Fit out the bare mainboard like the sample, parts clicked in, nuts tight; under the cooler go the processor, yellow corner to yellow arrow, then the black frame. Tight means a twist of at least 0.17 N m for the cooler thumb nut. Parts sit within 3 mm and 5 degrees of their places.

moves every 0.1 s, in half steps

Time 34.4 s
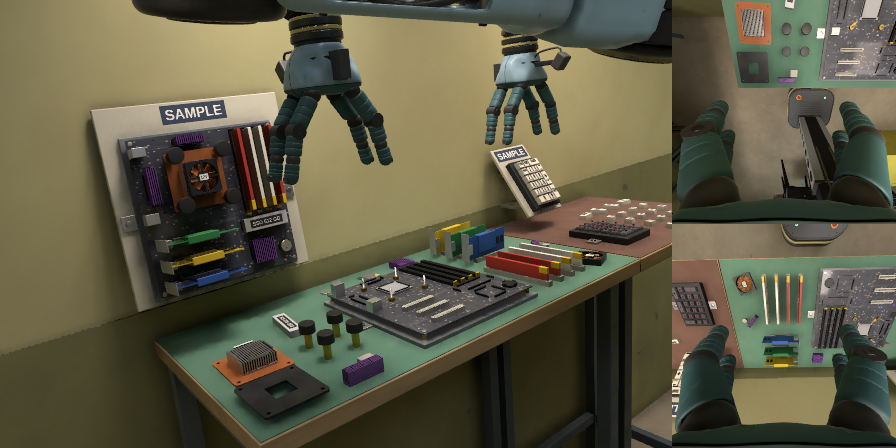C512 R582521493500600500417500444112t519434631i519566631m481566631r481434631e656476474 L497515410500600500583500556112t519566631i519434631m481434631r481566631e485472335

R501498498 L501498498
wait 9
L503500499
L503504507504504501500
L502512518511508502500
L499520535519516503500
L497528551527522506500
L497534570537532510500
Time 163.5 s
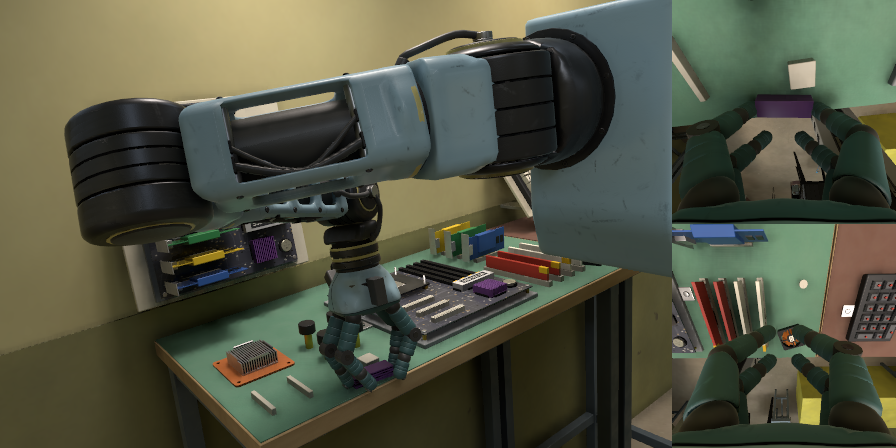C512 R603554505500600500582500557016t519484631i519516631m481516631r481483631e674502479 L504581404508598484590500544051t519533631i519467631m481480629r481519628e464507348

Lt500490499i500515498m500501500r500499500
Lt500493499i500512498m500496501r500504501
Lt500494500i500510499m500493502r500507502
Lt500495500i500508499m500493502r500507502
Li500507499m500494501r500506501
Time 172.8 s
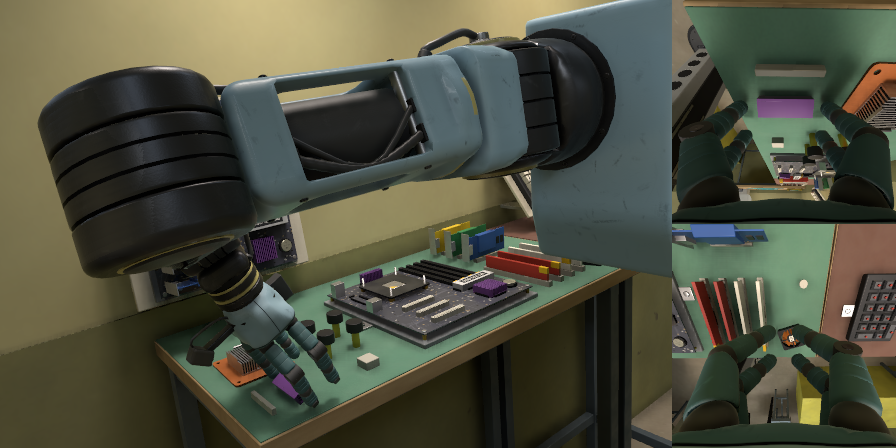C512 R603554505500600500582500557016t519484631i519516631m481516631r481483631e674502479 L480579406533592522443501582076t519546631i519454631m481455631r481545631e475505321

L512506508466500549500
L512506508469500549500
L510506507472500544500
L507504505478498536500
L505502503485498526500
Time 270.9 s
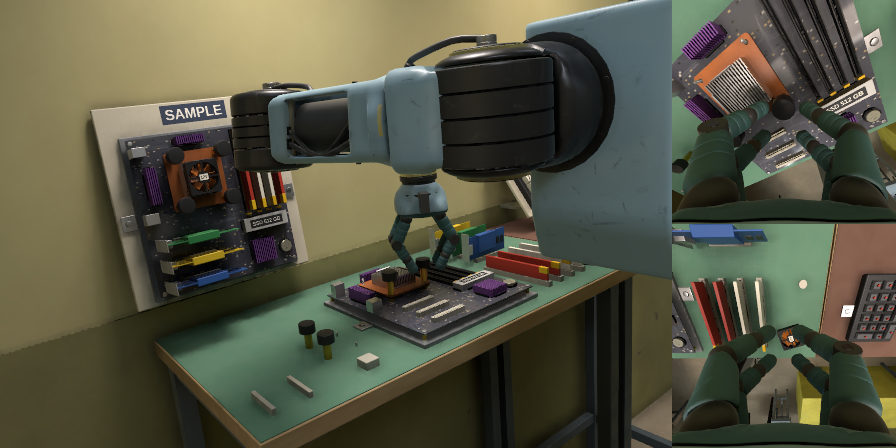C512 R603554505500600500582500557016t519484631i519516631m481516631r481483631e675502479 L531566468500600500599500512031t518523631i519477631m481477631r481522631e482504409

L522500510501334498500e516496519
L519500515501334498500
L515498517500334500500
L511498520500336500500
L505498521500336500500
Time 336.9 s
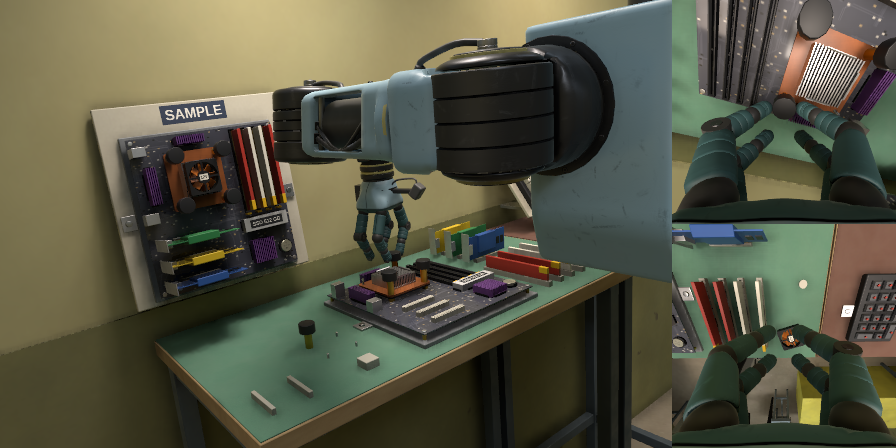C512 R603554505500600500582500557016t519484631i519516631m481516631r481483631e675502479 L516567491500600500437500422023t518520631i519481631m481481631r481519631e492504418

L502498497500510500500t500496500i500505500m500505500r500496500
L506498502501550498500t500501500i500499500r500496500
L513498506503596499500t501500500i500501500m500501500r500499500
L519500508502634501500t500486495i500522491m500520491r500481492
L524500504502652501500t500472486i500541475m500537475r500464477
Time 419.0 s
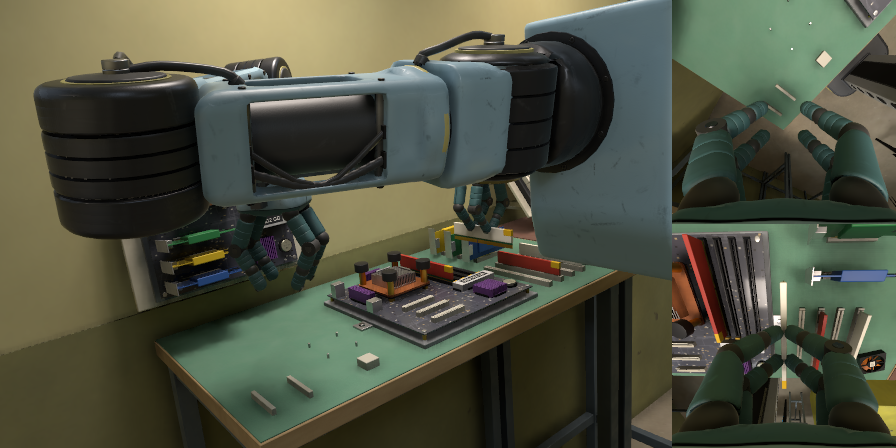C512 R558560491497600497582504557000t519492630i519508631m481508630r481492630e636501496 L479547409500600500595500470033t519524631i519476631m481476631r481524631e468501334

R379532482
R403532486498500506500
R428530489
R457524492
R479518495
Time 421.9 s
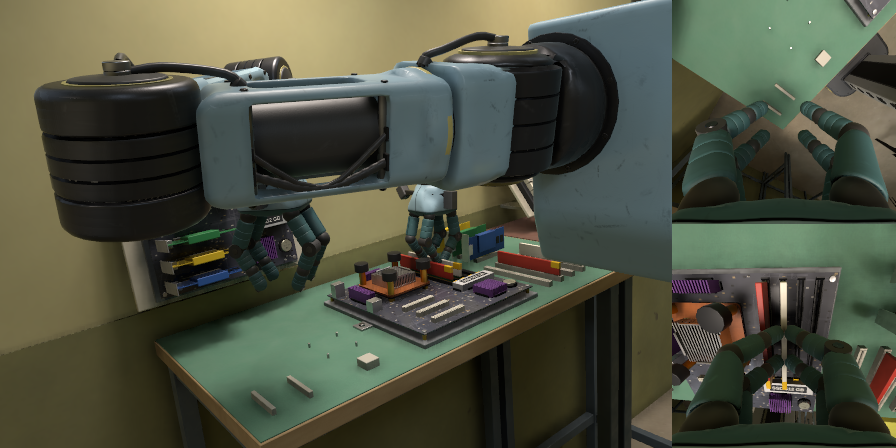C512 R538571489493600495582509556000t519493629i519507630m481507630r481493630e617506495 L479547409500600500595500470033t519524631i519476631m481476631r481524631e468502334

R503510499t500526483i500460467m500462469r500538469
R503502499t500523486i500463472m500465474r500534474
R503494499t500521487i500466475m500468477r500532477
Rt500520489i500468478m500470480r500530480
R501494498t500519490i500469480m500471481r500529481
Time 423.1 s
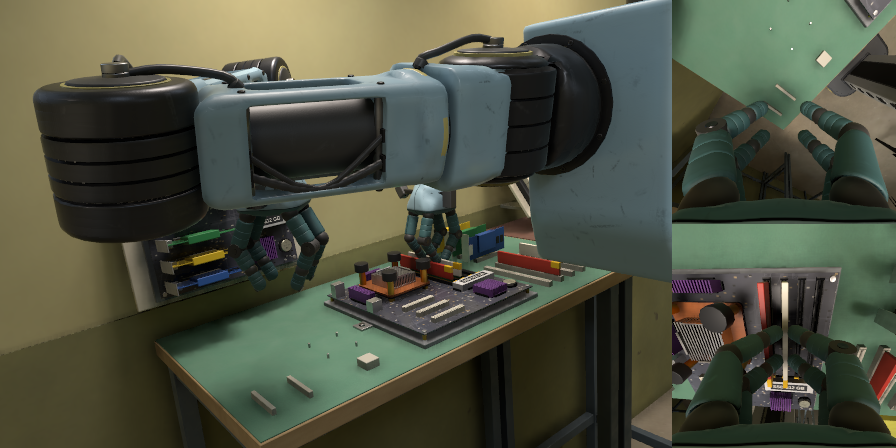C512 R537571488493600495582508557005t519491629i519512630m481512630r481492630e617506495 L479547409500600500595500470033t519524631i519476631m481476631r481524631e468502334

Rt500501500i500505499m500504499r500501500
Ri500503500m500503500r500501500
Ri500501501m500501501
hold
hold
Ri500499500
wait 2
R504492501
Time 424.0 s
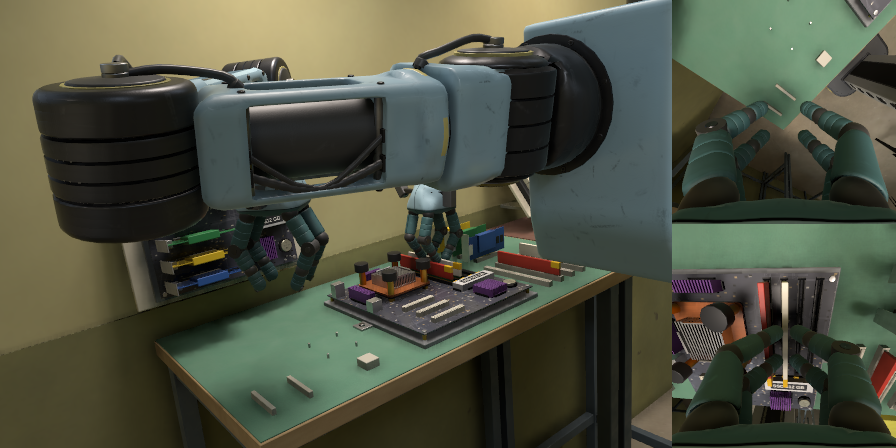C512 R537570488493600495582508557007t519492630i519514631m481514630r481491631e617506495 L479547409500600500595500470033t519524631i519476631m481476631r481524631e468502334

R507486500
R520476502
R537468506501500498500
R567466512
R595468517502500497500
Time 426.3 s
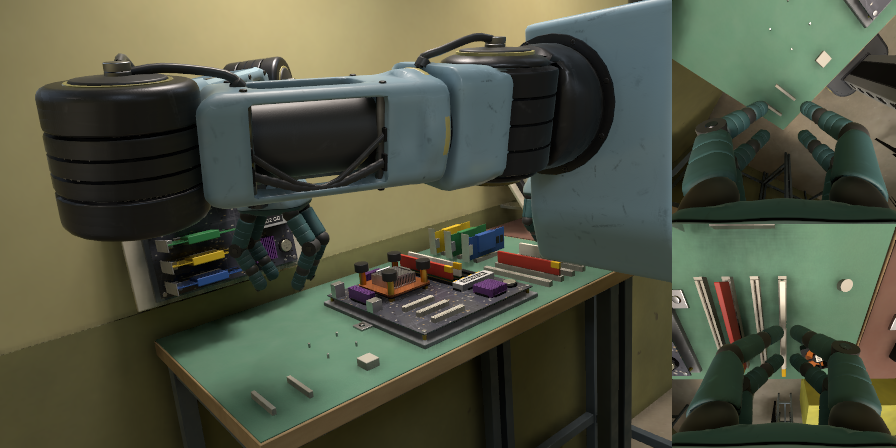C512 R595571499500600500582500557006t519492630i519514631m481514631r481492630e669505483 L479547409500600500595500470033t519524631i519476631m481476631r481524631e468502334

R499504497
R499512497t500493501i500502500
R501516498i500501500
R501520498e495498504
R501520498
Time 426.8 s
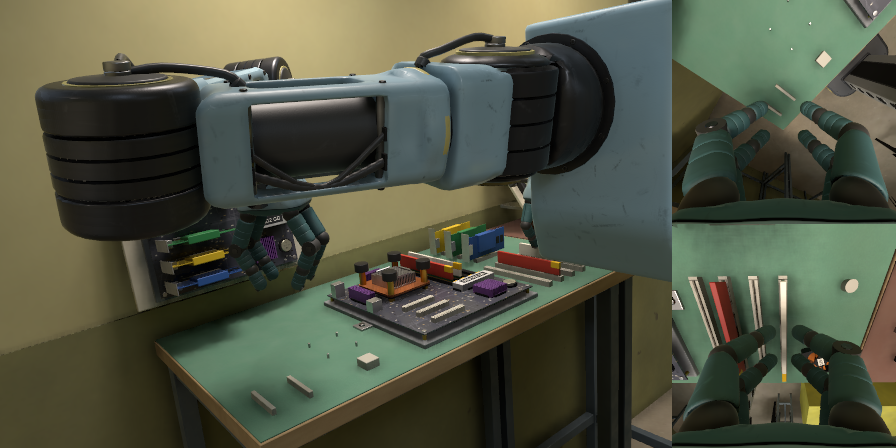C512 R594574499500600499582500557016t519484631i519516631m481516631r481484631e668506484 L479547409500600500595500470033t519524631i519476631m481476631r481524631e468502334

R501516498
R501512498
R501506498502500501500
hold
hold
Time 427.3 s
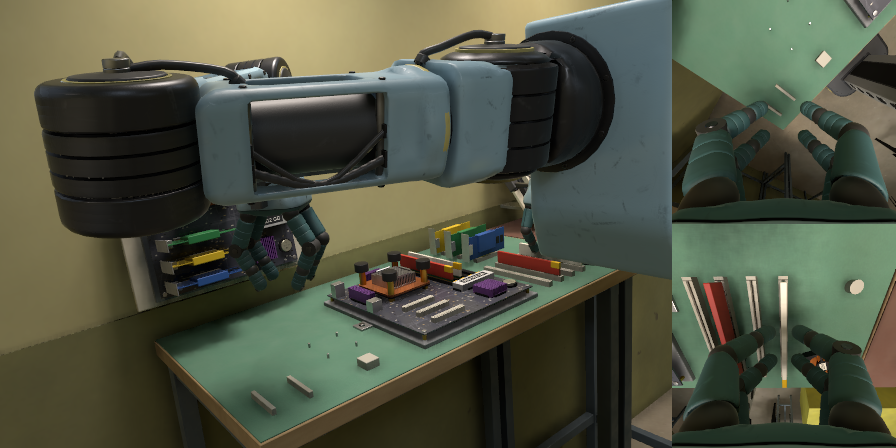C512 R594576499500600500582500557016t519484631i519516631m481516631r481484631e668506484 L479547409500600500595500470033t519524631i519476631m481476631r481524631e468501334

R501500498
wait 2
Rt500505500i500495500m500495500r500506500
hold
Rt500505500i500495500m500495500r500506500
Rt500505500i500495500m500494500r500506500
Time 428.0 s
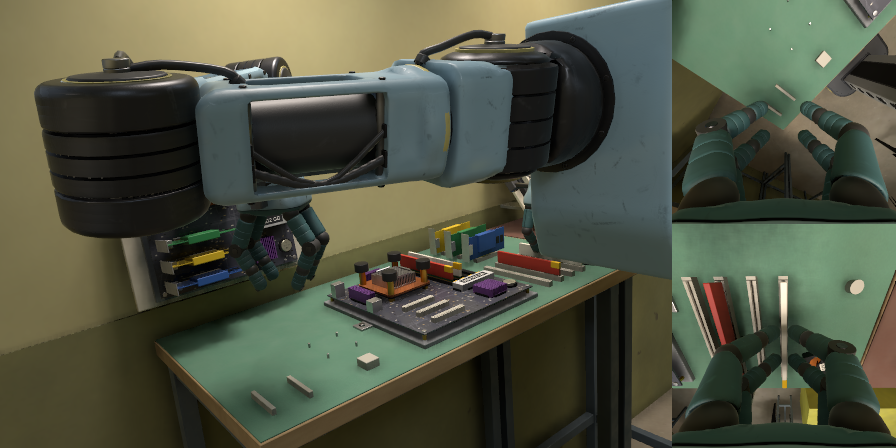C512 R594576499500600500582500557006t519489631i519511631m481511631r481490631e668506484 L479547409500600500595500470033t519524631i519476631m481476631r481524631e468501334

Rt500505500i500495500m500495500r500506500
Rt500505500i500497500m500497500r500501500
Rt500506497i500489495m500489495r500511495
Rt500512493i500479488m500479488r500521488
Rt500518489i500471482m500471482r500529482
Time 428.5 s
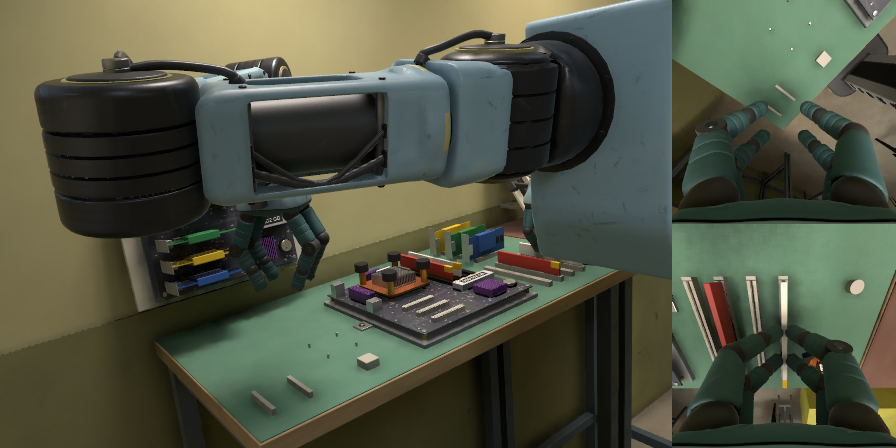C512 R594576499500600500582500557000t519492631i519509631m481509631r481492631e668506484 L479547409500600500595500470033t519524631i519476631m481476631r481524631e468501334

Rt500517490i500473483r500528482
R501496498
R501490498m500473483r500527483
R498480499
R497468498
R483456496
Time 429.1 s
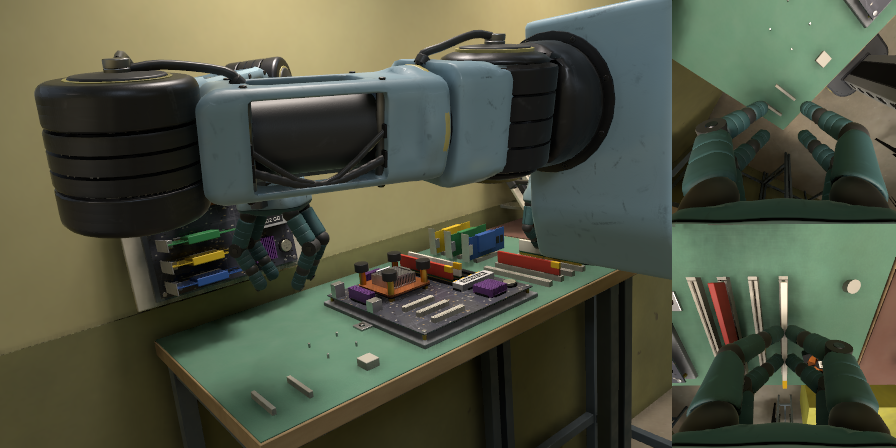C512 R594573499500600500582500557000t519493630i519508631m481509631r481493631e668505484 L479547409500600500595500470033t519524631i519476631m481476631r481524631e468501334

R466446493
R440440488
R414438484499500502500
R390442480498500503500e405476546
R375450477
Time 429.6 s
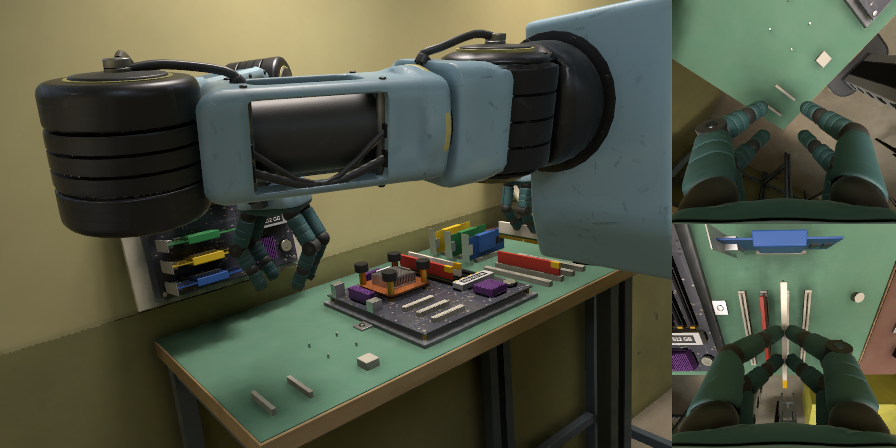C512 R582563497499600500582501557000t519493630i519508631m481509631r481493631e658502490 L479547409500600500595500470033t519524631i519476631m481476631r481524631e468501334

R366466476498500503500
R362486475497500505500
R363508473
R369528475498500506500
R387538478
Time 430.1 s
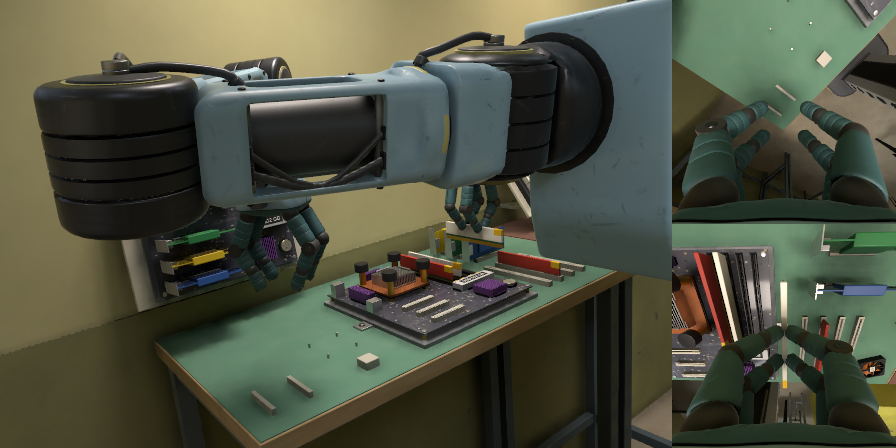C512 R555560493498600498582503557000t519493630i519508631m481509631r481493631e633501496 L479547409500600500595500470033t519524631i519476631m481476631r481524631e468502334

R408540482498500506500
R436534487
R464526492
R485518497
hold
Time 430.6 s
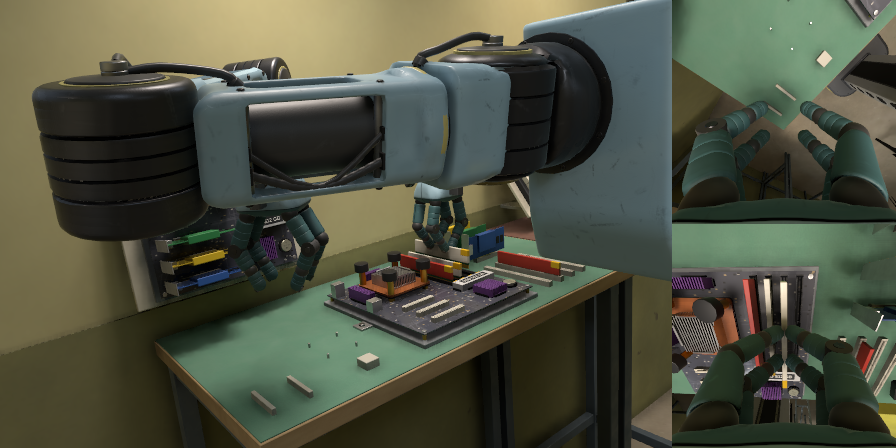C512 R541566491496600497582506557000t519493630i519508631m481509631r481493631e620504496 L479547409500600500595500470033t519524631i519476631m481476631r481524631e468502334

R500504500
hold
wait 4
R503500499t500524485i500463471m500462470r500538469
R504502501t500531477i500456457m500455456r500545455
R504506501t500531476i500455456m500455455r500545454
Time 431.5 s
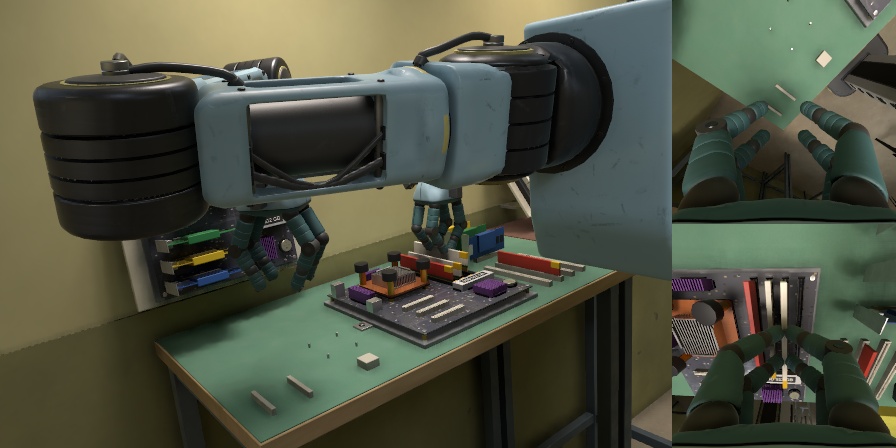C512 R541567491495600497582506557000t519493630i519508630m481508631r481493631e620504496 L479547409500600500595500470033t519524631i519476631m481476631r481524631e468502334

R504508501
R504512501t500531477
R503514499
R503518499
R501520498
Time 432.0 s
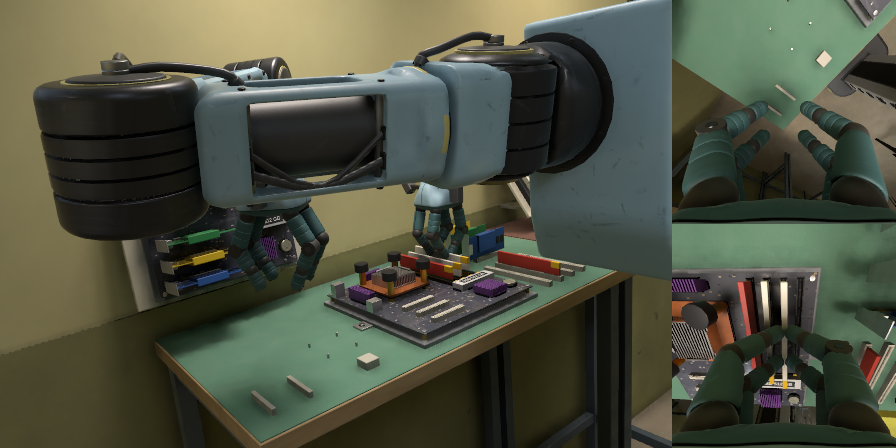C512 R541570491495600497582506557000t519493629i519508630m481508631r481493631e620505496 L479547409500600500595500470033t519524631i519476631m481476631r481524631e468502334

R501524498
R501530498e491508499
R503534499e496506499
R503534499e496506499
Re496508499
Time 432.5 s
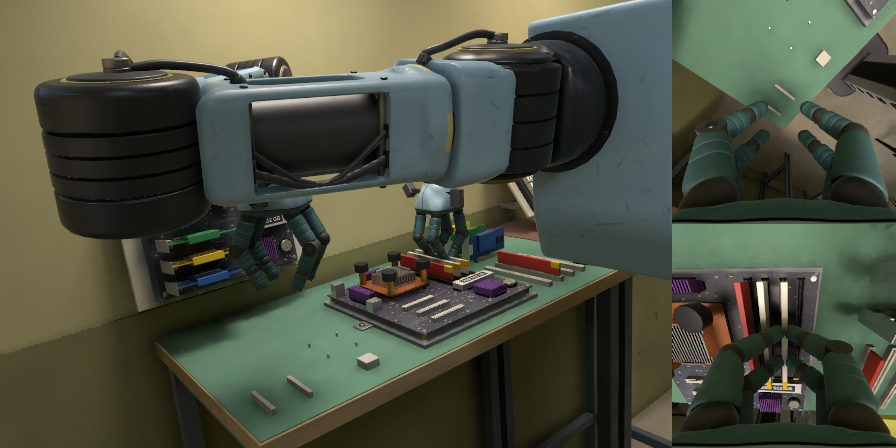C512 R541571491495600497582506557000t519493629i519508630m481508630r481494630e620505496 L479547409500600500595500470033t519524631i519476631m481476631r481524631e468501334

R501526498
hold
hold
R501518498t500530478i500457460m500457460r500543459
R501510498t500526483i500461468m500461468r500539468
R501502498t500523485i500464472m500464472r500536472
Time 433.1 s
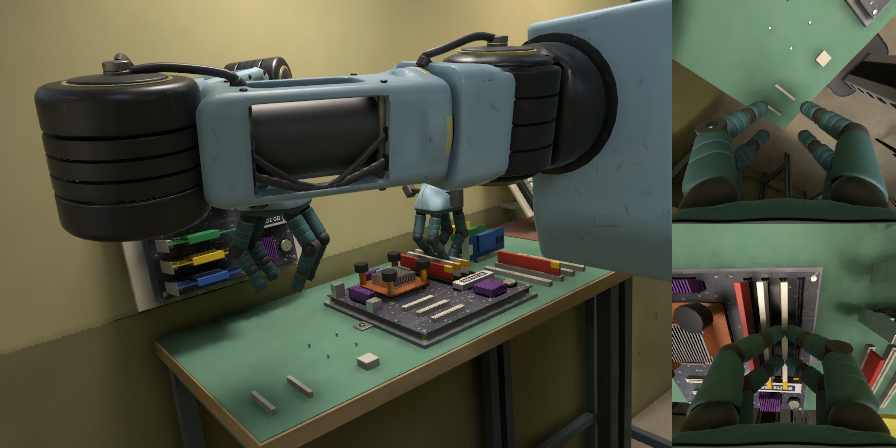C512 R541571491495600497582506557000t519493629i519508630m481508630r481494630e620505496 L479547409500600500595500470033t519524631i519476631m481476631r481524631e468502334

R501496498t500519490i500470480m500469480r500530480
R501494498t500515492i500474484m500474484r500526484
Rt500516492
hold
hold
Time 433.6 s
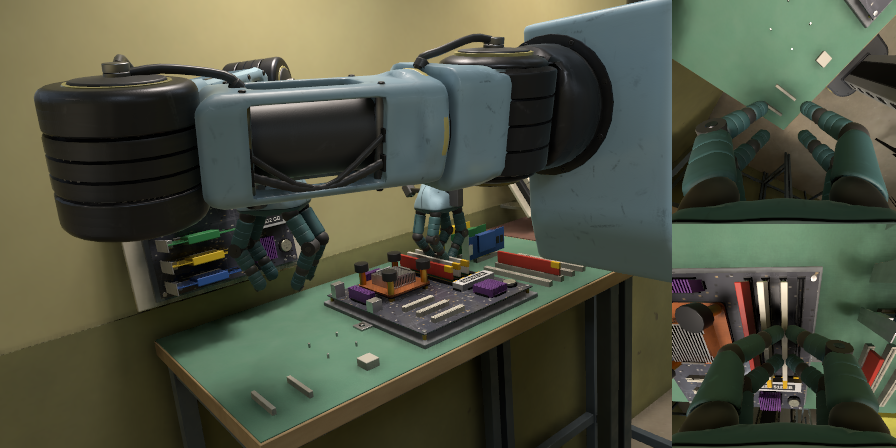C512 R541571491495600497582506557000t519493630i519509631m481509631r481493631e620505496 L479547409500600500595500470033t519524631i519476631m481476631r481524631e468502334

Rt500500499i500505500m500505500r500501500
Ri500505499m500505499r500501500
Rr500501500
Rt500501500i500504499m500504499 L503500499
Ri500502500m500502500
Ri500500501m500500501r500500499
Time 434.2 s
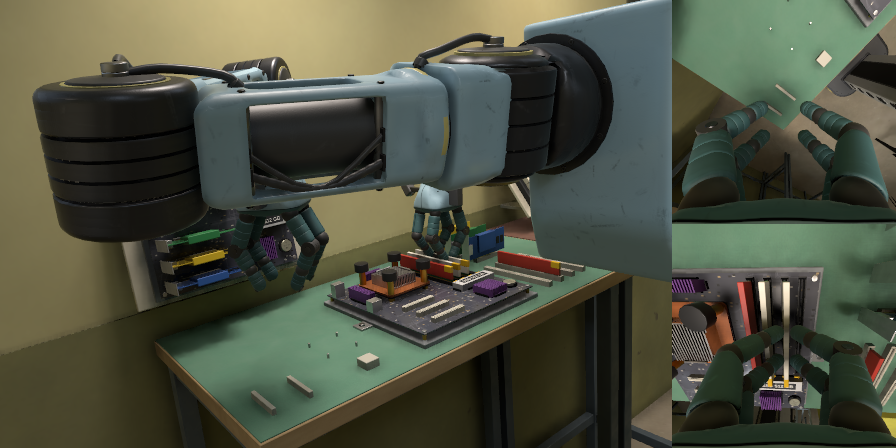C512 R541571491495600497582506557007t519493630i519515630m481515630r481492631e620505496 L479547409500600500595500470033t519524631i519476631m481476631r481524631e468502334

Ri500498501m500498501
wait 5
R504500501
hold
hold
hold
R504494501
R507486500
R517478500501500498500
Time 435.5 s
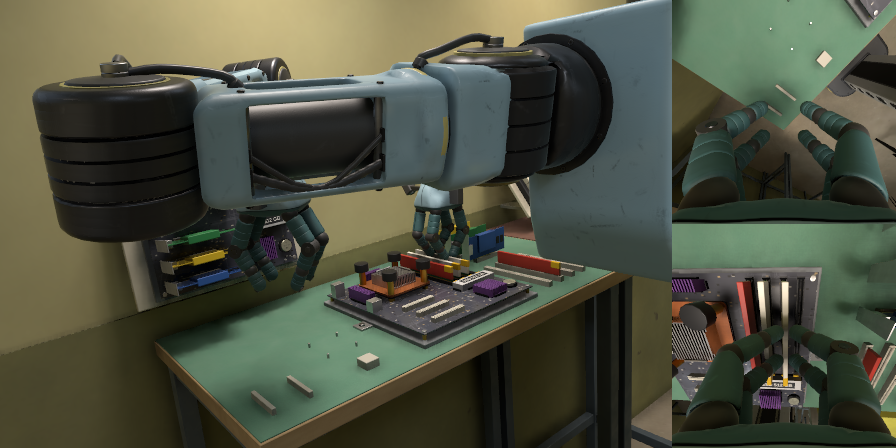C512 R542570491495600497582506557005t519492630i519513631m481513631r481492631e620504496 L479548409500600500595500470033t519524631i519476631m481476631r481524631e468502334

R534472499
R560470498r500500501
R586474496502500497500r500499500
R613486495i500501500
R630498495503500495500m500501500
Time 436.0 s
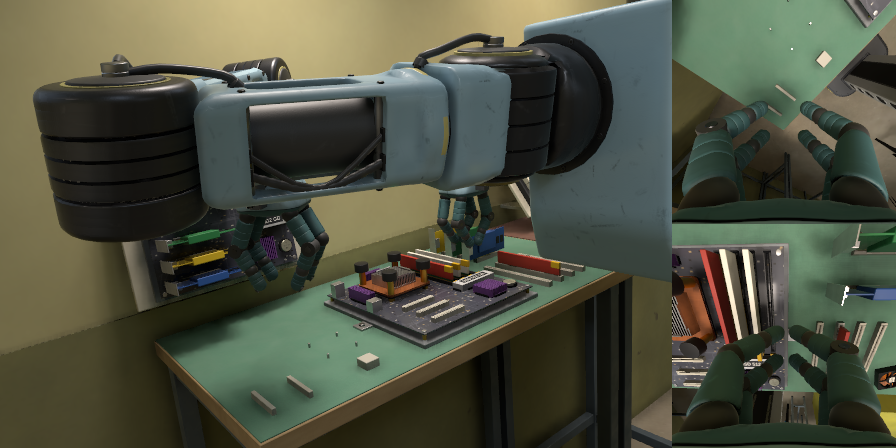C512 R555565491496600498582504557004t519493630i519513631m481513631r481491631e631502496 L479548409500600500595500470033t519524631i519476631m481476631r481524631e468502334

R636512497503500495500
R632522496502500494500
R612526497502500494500r500501500
R588526495
R560522498
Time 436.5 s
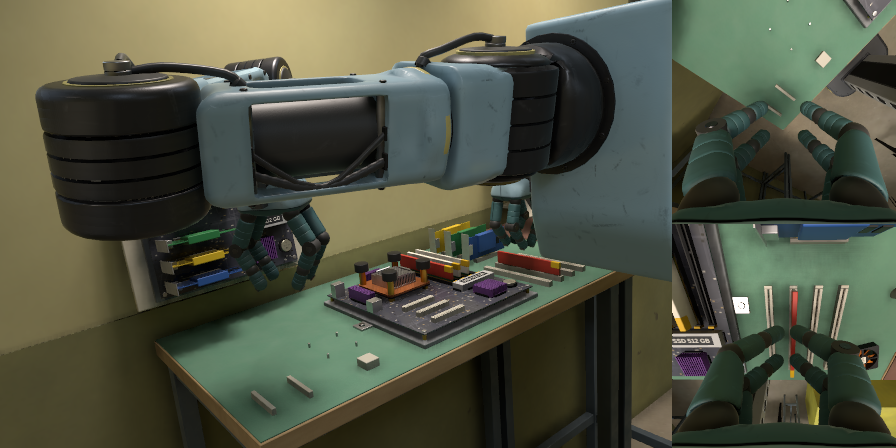C512 R578569490499600500582501557005t519493630i519514631m481514631r481492630e653504492 L479547409500600500595500470033t519524631i519476631m481476631r481524631e468502334

R536516498
hold
R508504498
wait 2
R501500498
hold
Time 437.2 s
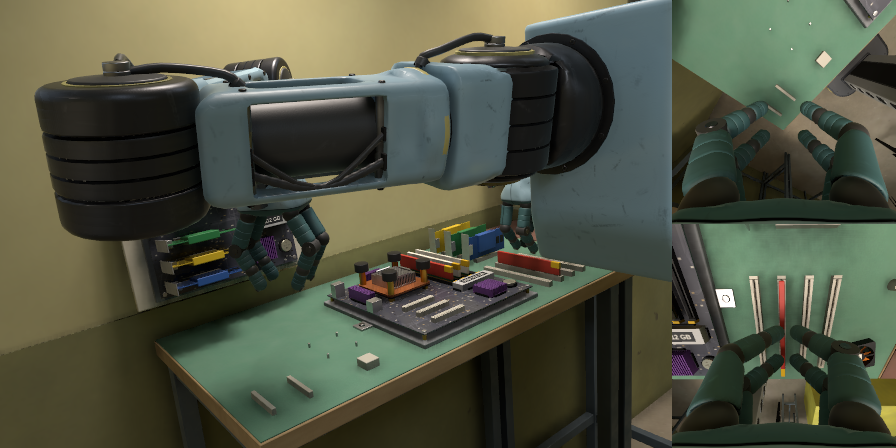C512 R581571490500600500582500557005t519493630i519514631m481514631r481492630e657504490 L479547409500600500595500470033t519524631i519476631m481476631r481524631e468502334

hold
hold
hold
R499498497
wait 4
R501502498t500491501i500502500m500502500r500492500
R501506498
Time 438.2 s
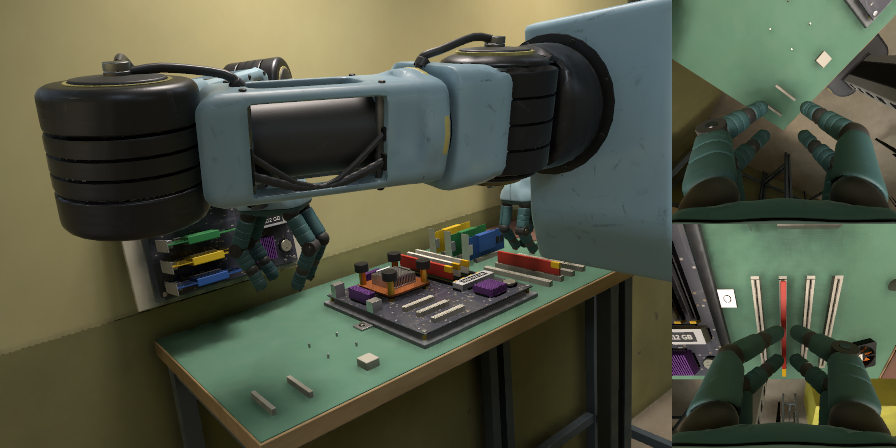C512 R581571490500600500582500557007t519492630i519514631m481514631r481491630e657504490 L479547409500600500595500470033t519524631i519476631m481476631r481524631e468502334

R500512500
R500518500t500497501r500496501
R500522500
R501522498
R501518498501500498500
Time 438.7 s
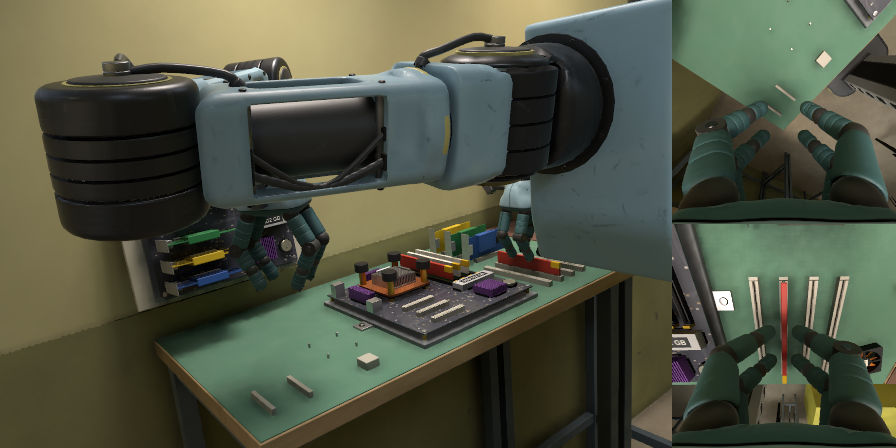C512 R581574490500600500582500557016t519484631i519516631m481516631r481484631e656506491 L479547409500600500595500470033t519524631i519476631m481476631r481524631e468502334

R501512498
hold
hold
hold
hold
Rt500506500i500495500m500495500r500506500
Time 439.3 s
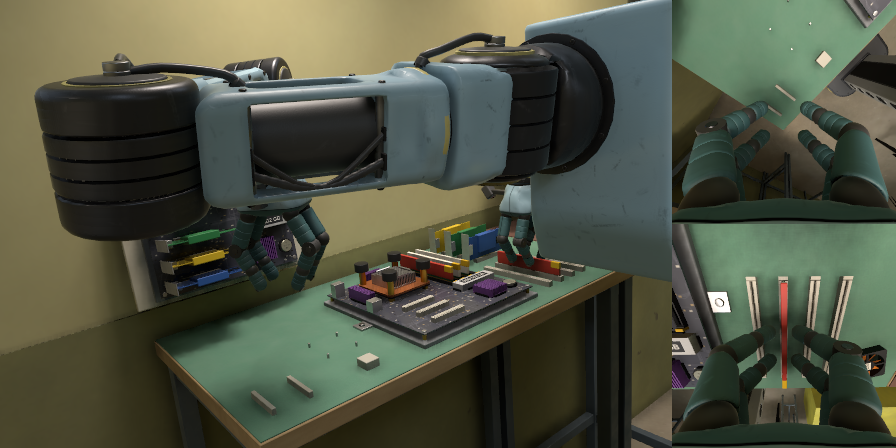C512 R581576490501600500582499557016t519484631i519516631m481516631r481484631e655506491 L479547409500600500595500470033t519524631i519476631m481476631r481524631e468502334

hold
Rt500506500m500495500r500506500
Rt500506500i500495500m500495500r500506500
Rt500506500i500495500m500495500r500506500
Rt500501499i500498500m500499500r500506499
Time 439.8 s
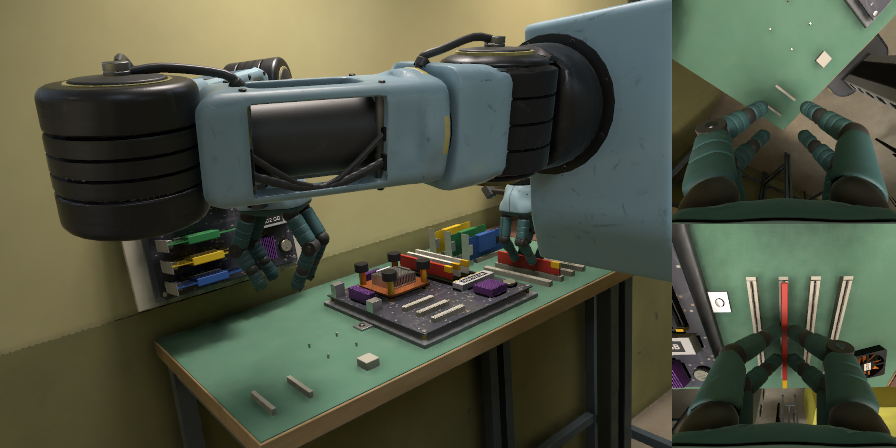C512 R580576490501600500582499557003t519492632i519511632m481511632r481491632e655506491 L479547409500600500595500470033t519524631i519476631m481476631r481524631e468502334

Rt500507496i500490495m500490495r500510495
Rt500514492i500479488m500479488r500520488
Rt500519489i500472482m500471482r500527482
Rt500518490i500473484m500473484
R501496498r500526484
R503492499
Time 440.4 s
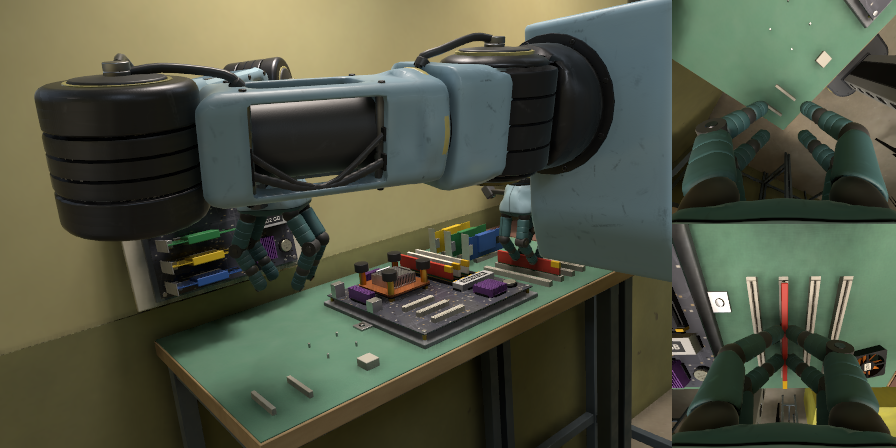C512 R580576490501600500582499557000t519493630i519509630m481509631r481493631e655506491 L479547409500600500595500470033t519524631i519476631m481476631r481524631e468502334

R501482498
R498470499
R490456500499500502500
R477446501
R454440503e458474515
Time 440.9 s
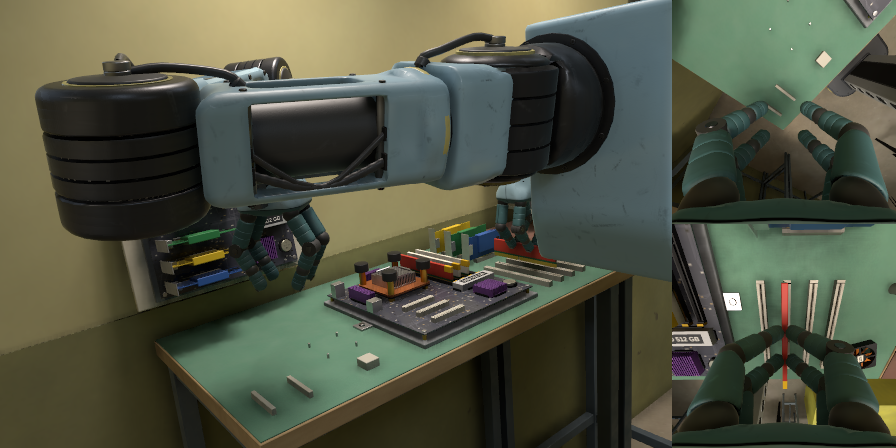C512 R578569490500600500582500557000t519493630i519509630m481509631r481493631e655504491 L479547409500600500595500470033t519524631i519476631m481476631r481524631e468502334

R431442506499500502500
R408456507498500503500
R389474509497500505500
R381492510497500505500
R384512510498500506500
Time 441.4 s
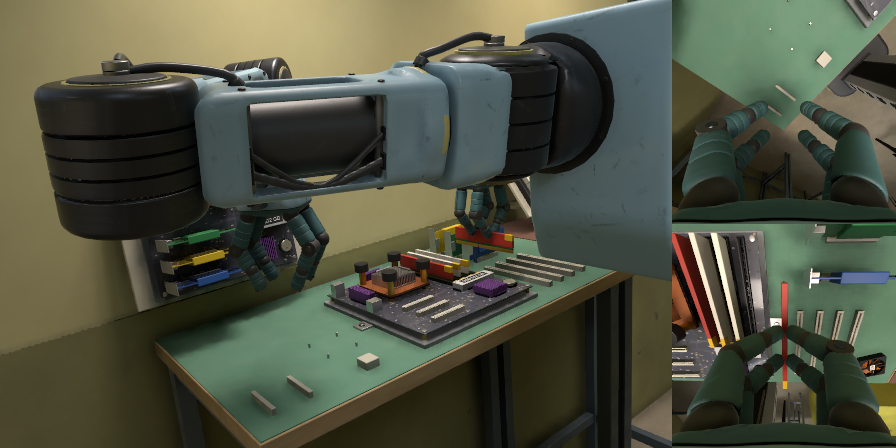C512 R559562492498600498582503557000t519493630i519509630m481509631r481493631e639501496 L479547409500600500595500470033t519524631i519476631m481476631r481524631e468502334

R399522508498500506500
R421528506
R449524504499500504500
R473518501
R490512500
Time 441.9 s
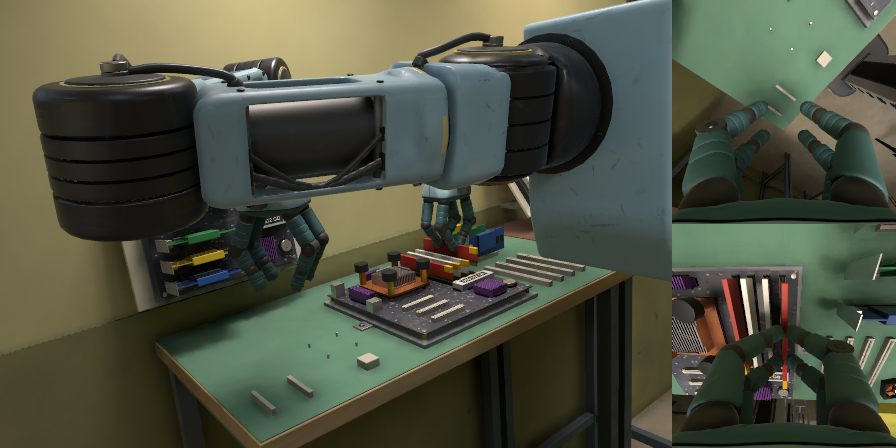C512 R546567493496600497582505557000t519493630i519509630m481509631r481493631e624503496 L479548409500600500595500470033t519524631i519476631m481476631r481524631e468502334

R497506501
hold
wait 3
Rt500517492m500473484
hold
hold
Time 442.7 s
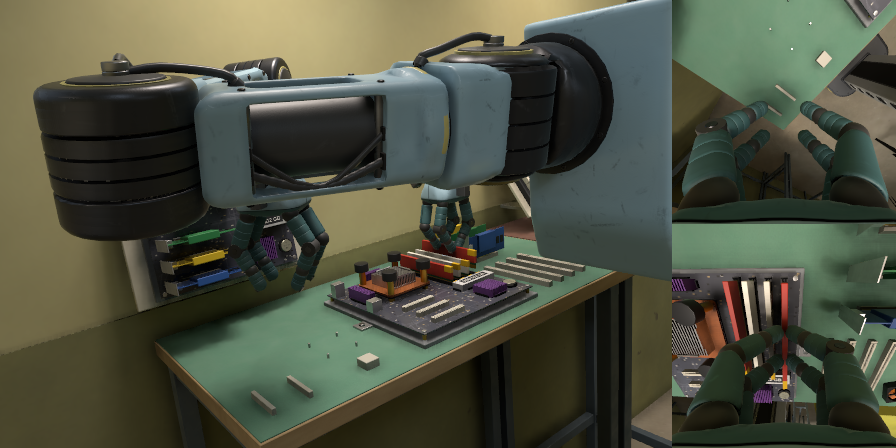C512 R545567494496600497582505557000t519493631i519509630m481509631r481493631e624504496 L479547409500600500595500470033t519524631i519476631m481476631r481524631e468502334

Rt500525484i500463471m500462471r500537471
R503500499t500532476i500456457m500455457r500544457
R503504499499500502500t500532475i500455456m500455456r500544456
R502506501
R502510501
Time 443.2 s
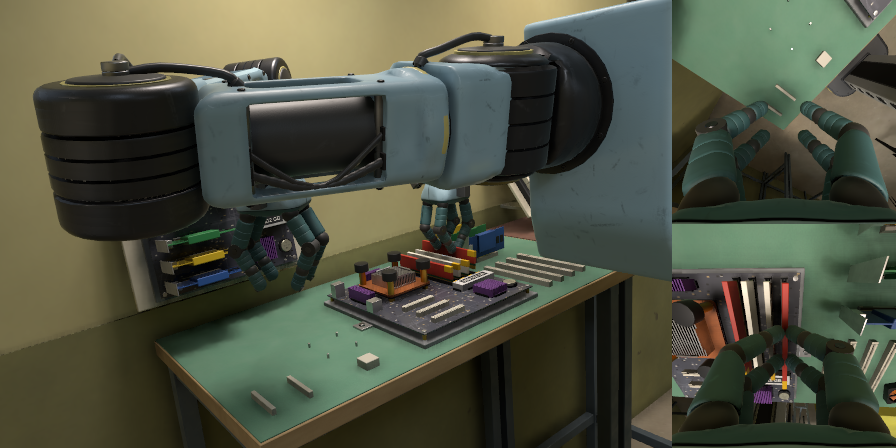C512 R545568494495600497582506557000t519494630i519509630m481508630r481493630e624504496 L479547409500600500595500470033t519524631i519476631m481476631r481524631e468502334

R503514499
R501518498
R501522498
R501524498
R501530498
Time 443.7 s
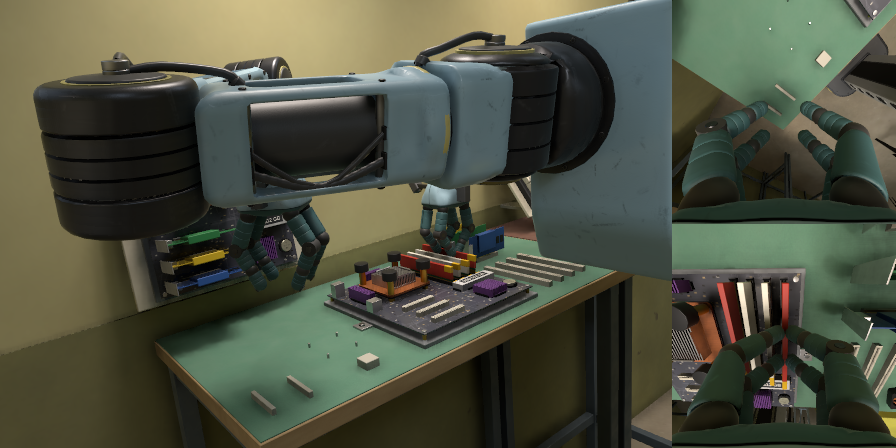C512 R545570494495600497582506557000t519494630i519509630m481508630r481494630e624505496 L479547409500600500595500470033t519524631i519476631m481476631r481524631e468502334

R501534498
R501534498
hold
hold
hold
R501518498t500528480i500459465m500459465r500540464
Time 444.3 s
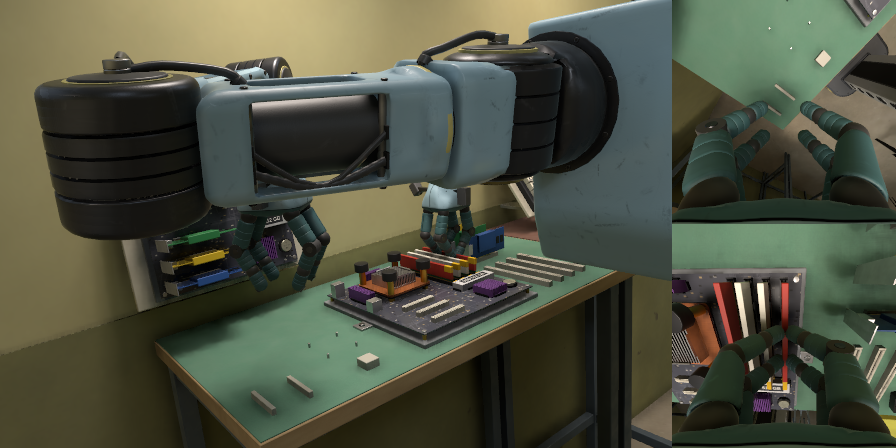C512 R545571494495600497582506557000t519494629i519509630m481508630r481494630e623506496 L479547409500600500595500470033t519524631i519476631m481476631r481524631e468502334

R501510498t500525484i500463472m500463471r500537471
R501502498t500523486i500466476m500465475r500534475
R501494498t500521487i500468478m500468477r500532477
Rt500520488i500469480m500469479r500530479
R501494498t500520489i500471481m500470481r500529480
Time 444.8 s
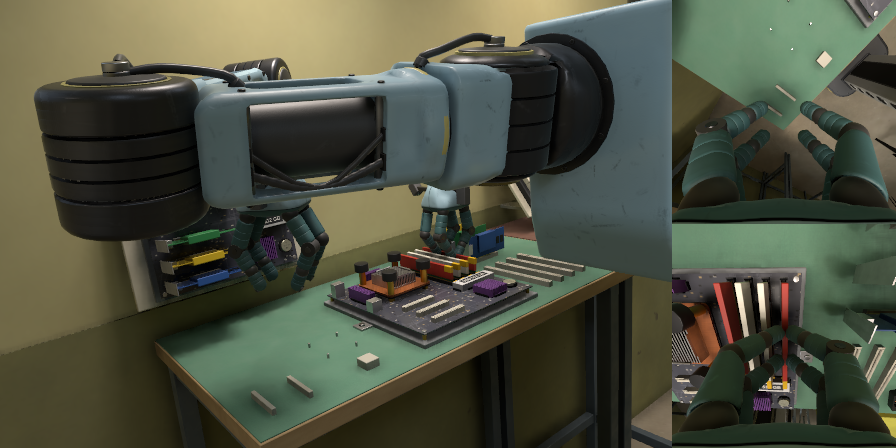C512 R545571494496600496582506557000t519494630i519509630m481509630r481493630e624506496 L479548409500600500595500470033t519524631i519476631m481476631r481524631e468502334

Rt500519490i500472482m500471482r500528481
Ri500472483m500472483r500528482
Rt500518490i500473483r500527482
hold
Rt500501500i500505499m500505499r500501500
Rt500501500r500501500
Rt500501500r500501500
